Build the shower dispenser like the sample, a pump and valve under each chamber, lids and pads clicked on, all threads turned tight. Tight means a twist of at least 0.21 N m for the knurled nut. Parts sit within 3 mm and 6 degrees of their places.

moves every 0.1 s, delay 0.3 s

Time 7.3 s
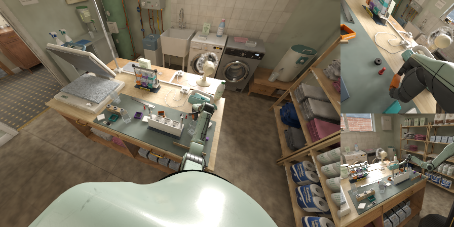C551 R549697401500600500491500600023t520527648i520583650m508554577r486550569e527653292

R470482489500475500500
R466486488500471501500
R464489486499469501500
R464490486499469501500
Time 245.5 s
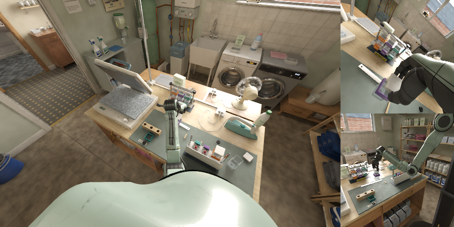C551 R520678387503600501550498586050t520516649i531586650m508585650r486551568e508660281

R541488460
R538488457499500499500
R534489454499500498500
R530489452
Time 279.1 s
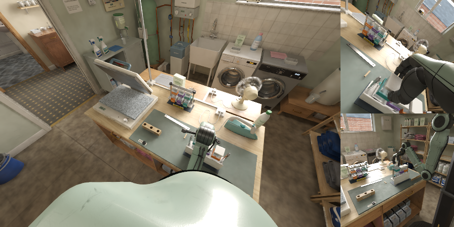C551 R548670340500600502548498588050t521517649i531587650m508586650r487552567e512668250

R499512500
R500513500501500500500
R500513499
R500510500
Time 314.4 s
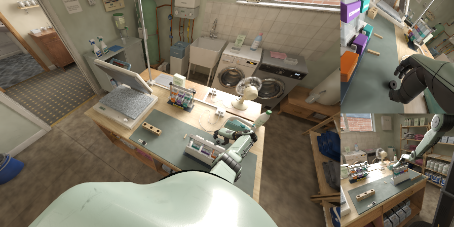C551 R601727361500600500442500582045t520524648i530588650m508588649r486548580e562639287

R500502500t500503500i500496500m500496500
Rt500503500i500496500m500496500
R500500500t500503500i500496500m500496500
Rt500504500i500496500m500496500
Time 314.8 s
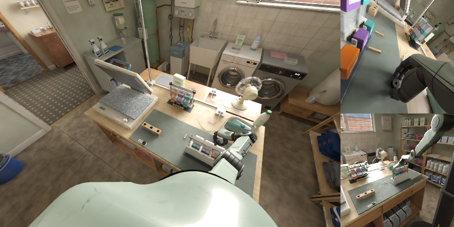C551 R601730361500600500442500582037t520527648i530583650m508583649r486548580e564637288

Ri500496500m500496500
Rt500504500i500496500m500496500
Rt500504500i500496500m500496500
Rt499499500i500495500m500496500
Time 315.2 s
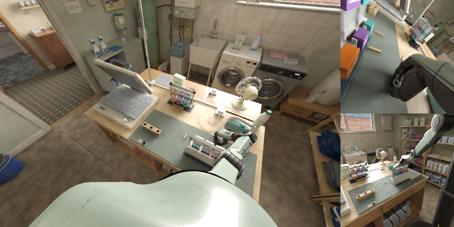C551 R601730361500600500442500582028t520531648i530578650m508578649r486548580e564637288

R500497500t500504499i500498499m500499499
R500494500t501514497i499495498m500496498r500500497
R500491500t502525493i499492497m500492496r500500496
R500491500t502525492i498489497m499489496
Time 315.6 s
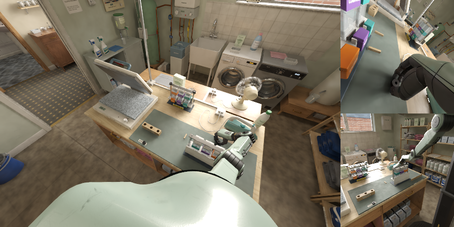C551 R601730361500600500442500582024t520531649i531574650m508575650r486548580e563638288

R499494500t502524492i498488496m499488495r500500497
Ri498487496r500500497
Rr500500497
Rr500501497
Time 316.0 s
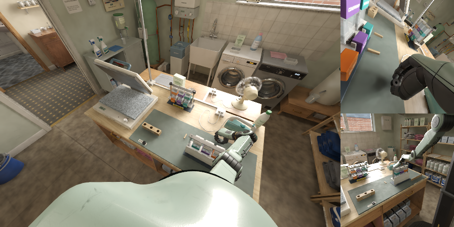C551 R601726361500600500442500582020t520536648i531575650m508575649r486549576e562640286

R500498500r500501497
R500490500
R500481499r500501497
R500473499
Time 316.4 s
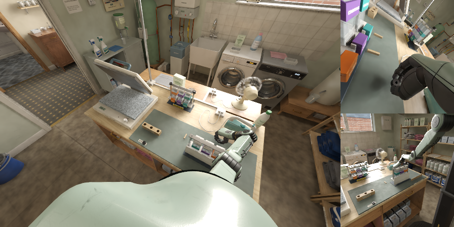C551 R601726361500600500442500582020t520536648i531574650m507575649r486549572e562640286

R500466500
R500459501r500502498
R500454500
R500451500
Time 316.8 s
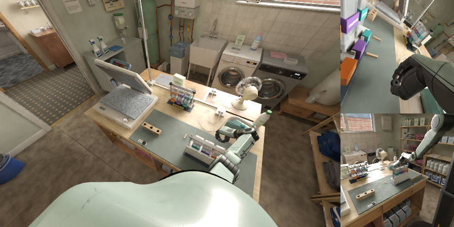C551 R601718361500600500442500582020t520536648i531574650m507575649r486550569e559643284

R500451500
R500452500
R500454501
R500459501
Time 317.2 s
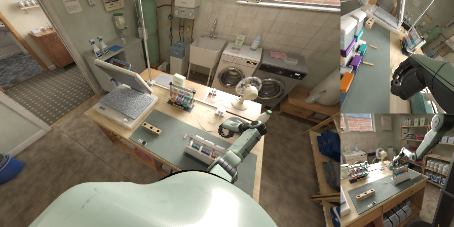C551 R601696361500600501442500582020t520536648i531574650m507575649r486552567e558644283

R500466500
R500474500
R501481500
R500490500
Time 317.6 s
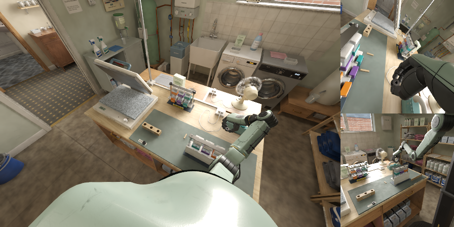C551 R601679361500600500442500582020t520536648i531574650m507575649r486552567e560642285

R500497500
hold
hold
hold
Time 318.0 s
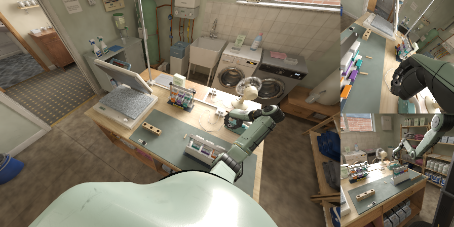C551 R601670361500600500442500582020t520536648i531574650m507575649r486552567e561640286

B494500500
B483500500
B472500500
B462500500
B454500500
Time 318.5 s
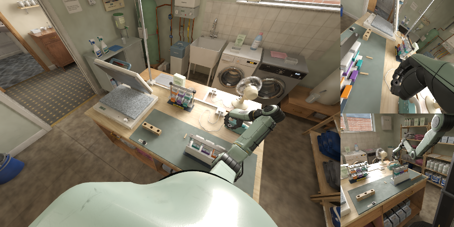C551 R601671360499600500442500582020t520536648i531574650m507575649r486552567e560640284

B447500500
B445500499
B445500499
B447500499
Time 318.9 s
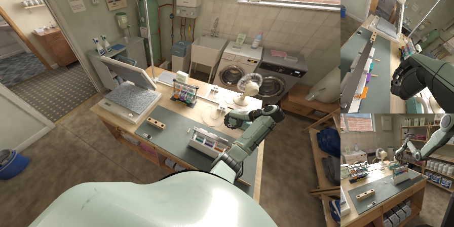C551 R601670361500600500442500582020t520536648i531574650m507575649r486552567e561640286

B451500500
B458500500
B468500500
B479500499
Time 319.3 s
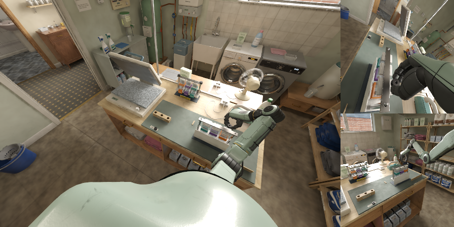C551 R601670361500600500442500582020t520536648i531574650m507575649r486552567e562640287

B491500500
hold
hold
hold
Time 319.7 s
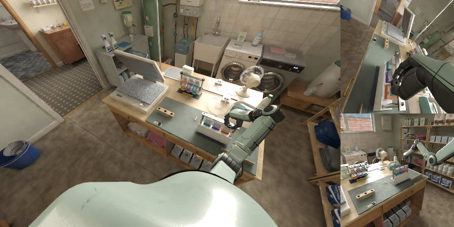C551 R601669361500600501442500582020t520536648i531574650m507575649r486552567e562640287

hold
hold
hold
hold
